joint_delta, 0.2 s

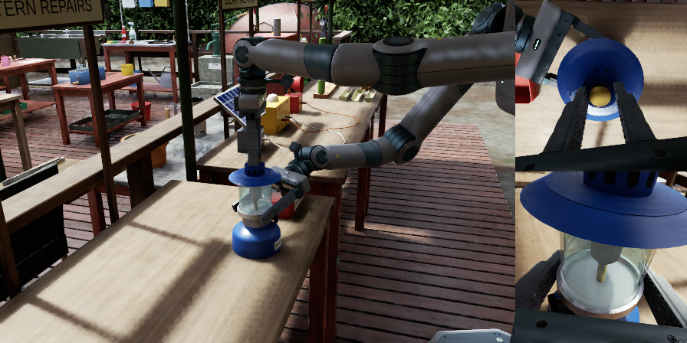R joints 30 8 -33 76 -137 30 -22, 800 33 913, 72 61 -34, 65 -76 0, 97. L joints 85 0 -79 40 -103 93 -152, 785 22 1057, 0 0 -100, 19 98 0, 36. Torso joints 826. Base. Camera 807 1144 1442, -2 -94 -35, -100 3 -2

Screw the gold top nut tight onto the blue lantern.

R501500500500501501500490 L500497501496500501511506 B500500500
